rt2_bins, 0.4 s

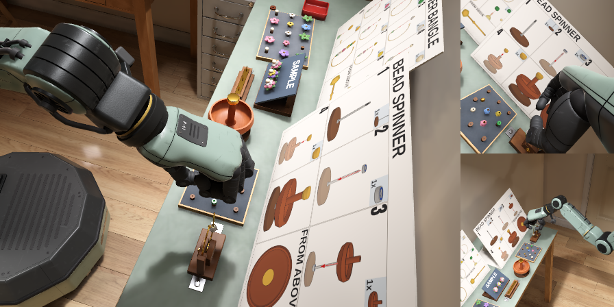R 660 -315 136, 9 -4 -99, 99 -7 9, 4, tips 22 40 128, 24 72 131, 8 53 89, -14 48 80. Camera 641 -599 598, 9 60 -80, 100 -4 8

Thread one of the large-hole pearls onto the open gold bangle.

0 122 178 109 133 122 76 247 128 128 128 128 128 128 128 128 128 128 128 128
